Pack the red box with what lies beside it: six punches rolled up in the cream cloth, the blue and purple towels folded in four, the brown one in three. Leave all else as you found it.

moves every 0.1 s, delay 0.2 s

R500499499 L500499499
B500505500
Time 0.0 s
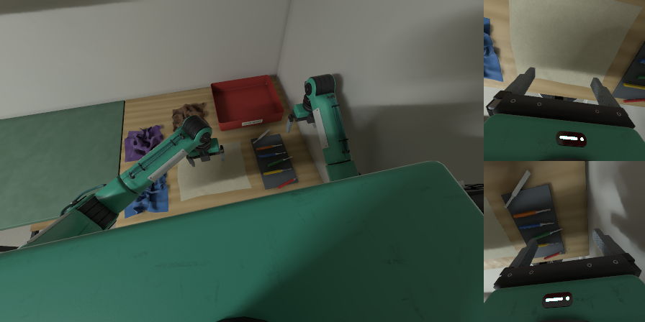C563 R562665376500600500597500522110e583642291 L466675341500600501598499522110e399630275 E488562

B500518500
B500534500
B500545500
B500548500
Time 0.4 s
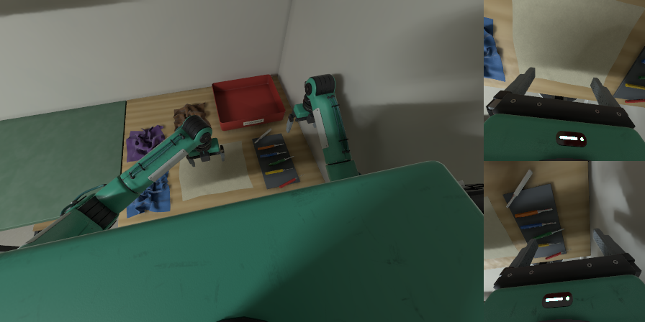C563 R561666375499600500597501522110e582642291 L464675341500600500598500522110e398630275 E488562

B500542500
B500529500
hold
hold
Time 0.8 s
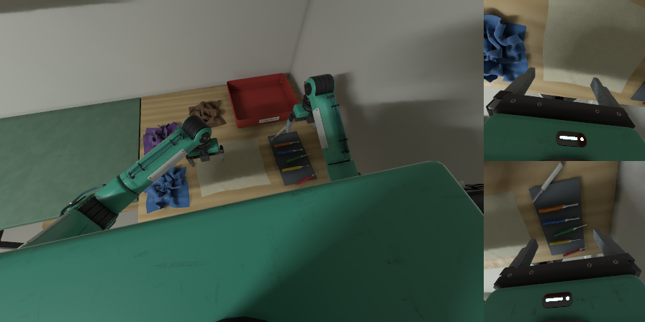C563 R564664376501600500597499522110e587642292 L467675342501600501598499522110e403630276 E488562

hold
hold
hold
R495497498
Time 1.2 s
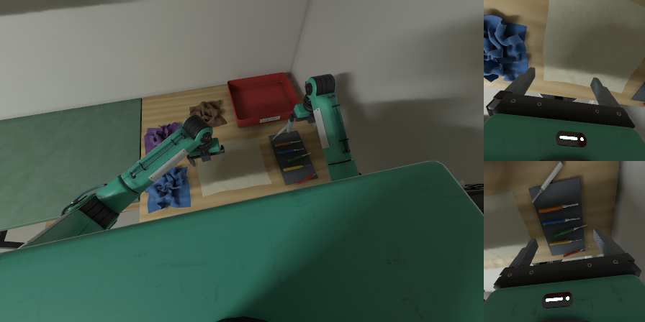C563 R562666376500600500597500522110e581642291 L465675341500600501598500522110e398630275 E488562

hold
hold
hold
hold
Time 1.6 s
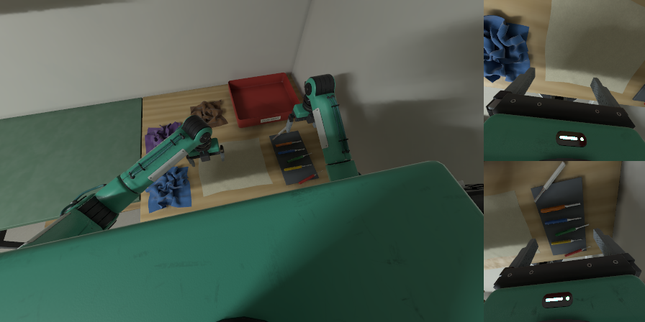C563 R563665376500600500597500522110e583642291 L466675341501600501598499522110e400630276 E488562

R499499498500500500497
R499499496500497500500 L497499498
R499500493500494500497 L496499497
R500501491500492500500 L495499497
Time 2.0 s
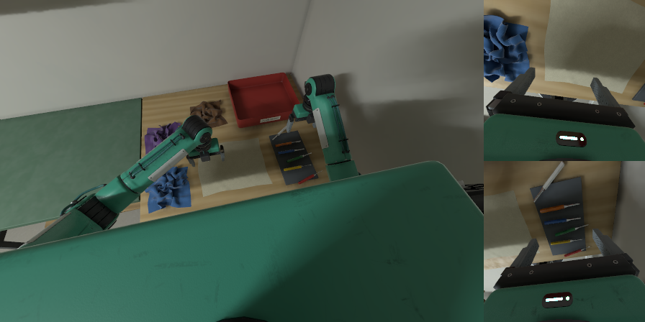C563 R562665375500600500597500523107e583642291 L466675341500600501598500522110e399630276 E488562

R499502489500490500496 L495499497
R499502488500489500500 L494499496
R499502488500488500495 L493499496
R499503486500487500500 L492498496
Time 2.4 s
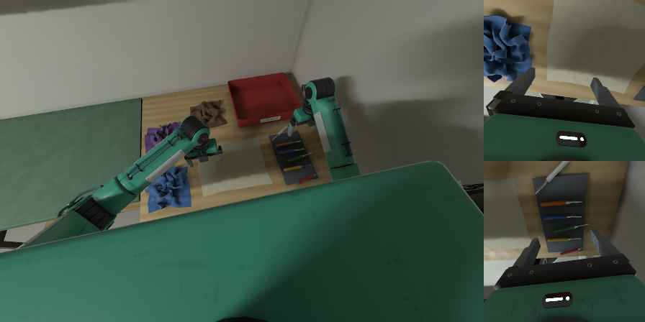C563 R562666372500600500594500533100e585643289 L464675341500600501598499522110e398630275 E488562

R499503486500486500494 L492498496
R499504485500485500500 L492499495
R499505484500484500494 L492499495
R499506484500483500500 L491498495
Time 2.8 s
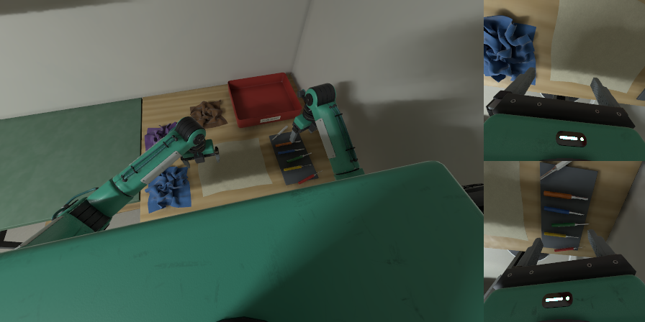C563 R562668367500600500585500553089e590643284 L461675339500600501598499522110e395630273 E488562

R499508484500483500493 L491498495
R499508484500483500500 L490499495
R499509485500483500494 L490499496
R499510486500482500500 L490498496
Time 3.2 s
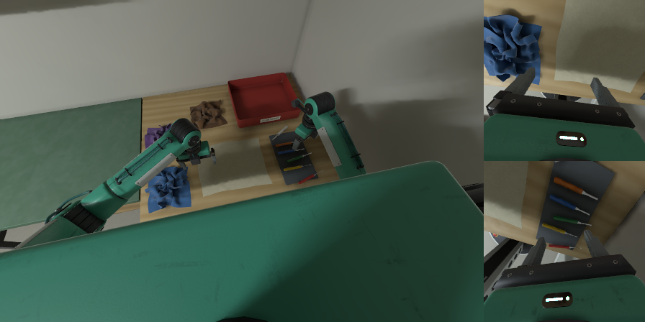C563 R562671360500600500569500572076e596642279 L457674337500600501598499522110e392630271 E488562

R499511486500482500494 L490498495
R499513486500482500500 L490498495
R500513488500482500494 L490499495
R499513490500482501500 L491499495
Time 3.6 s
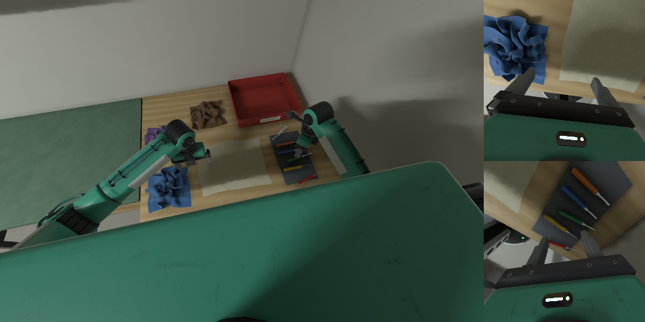C563 R561675355500600500550500586064e603640275 L453674336500600501598499522110e389629268 E488562

R499514491500483501494 L491499495
R500514492500484500500e507497496 L491498495
R500514493500484500495 L491498495
R499514494501485500500 L491499495
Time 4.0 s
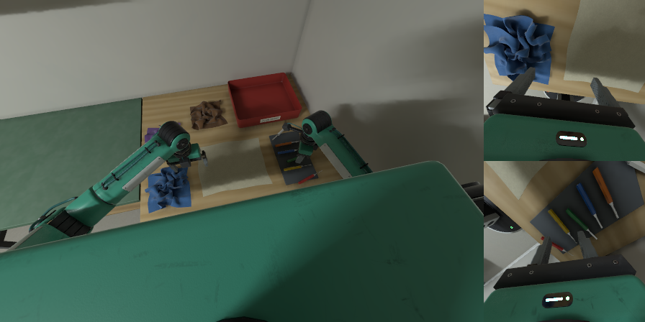C563 R561682351500600500523500597052e609638272 L449674334500600501598500522110e386628266 E488562

R499513496501485500495 L492499496
R500512497500486500500 L493498496
R500511498500488500497 L493498497
R500510498500489500500 L493499497499500500500
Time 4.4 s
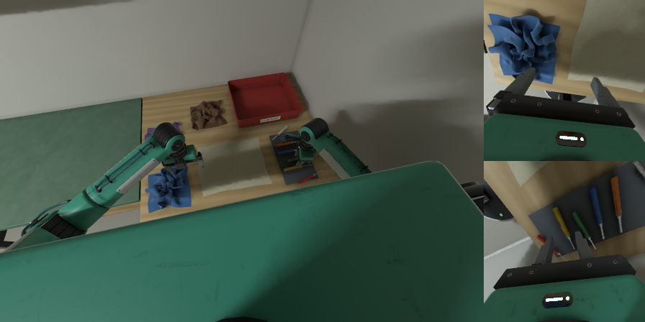C563 R561688349500600500500500600042e612637271 L445673333500600501598499522110e383628264 E488562

R500509498500489500497 L494499496
R500507499500491500500 L495499497
R500506499500493500500 L497499497
R499503498 L498499498
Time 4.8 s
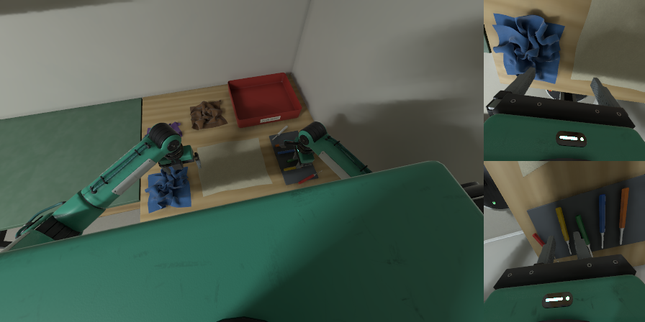C563 R561693348500600500484500599036e614635272 L443673332500600500598500522110e381627262 E488562

hold
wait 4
L500499498
R499498498
hold
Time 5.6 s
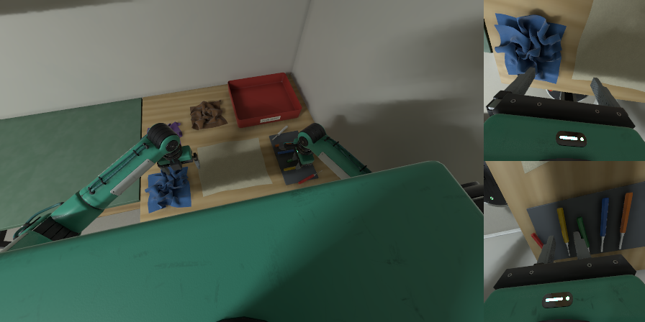C563 R561694348500600500480500598036e614635272 L442673332500600500598500522110e380627262 E488562

R500499499
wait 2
R501499499 L501499499 B500501500
R503499500 L503499499 B500503500
R505499500 L505499500 B500506500
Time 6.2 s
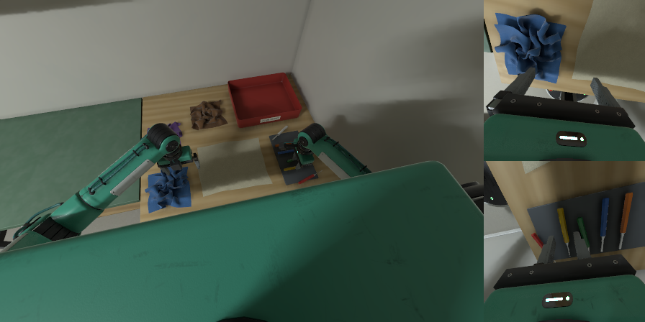C563 R561694348500600500480500598036e614635272 L442673331500600500598500522110e380627261 E488562

R507499501 L506500501 B500508500
R508499501 L508500501 B500509500
R510499501 L510499501 B500511500
R512499501 L512499502 B500512500
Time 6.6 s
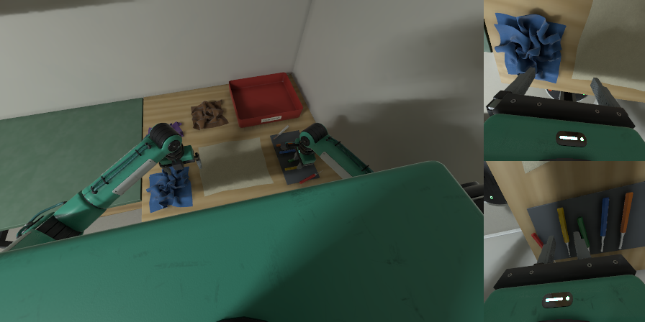C563 R563694348500600500480500598036e615634272 L444673332500600500598500522110e382627263 E488562

R513499502 L513499502 B500514500
R514498502 L514499502 B500515500
R515498503e505497498 L514499502 B500516500
R515499503 L515499502 B500516500
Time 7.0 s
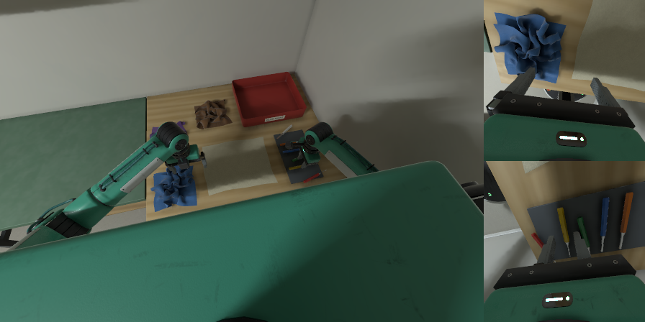C563 R568694350500600500480500598036e618632272 L449673333500600500598500522110e385629265 E488562

R515500502 L515499502 B500516500
R515499502 L515499503 B500516500
R515499502 L514500503e510500510 B500515500
R514499502 L514500502 B500515500
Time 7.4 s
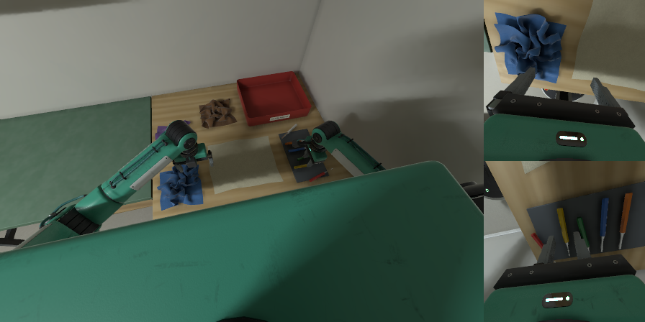C563 R575694351500600500480500598036e621630271 L456673334500600500598500522110e391630268 E488562

R512499502 L513499501 B500514500
R511498502 L512499501 B500513500
R510498501 L510499501 B500511500
R509499501 L508499501 B500509500
